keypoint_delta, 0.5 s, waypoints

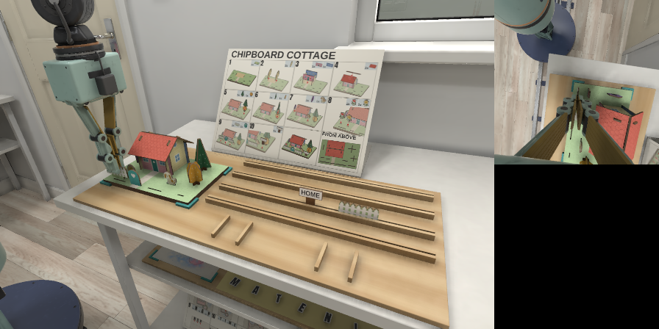R -333 315 628, 0 100 0, 45 0 89, 2. Base. Camera 382, -3 47 88, 100 6 0

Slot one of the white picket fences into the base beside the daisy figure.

R500509499502500503498500495 B500500500
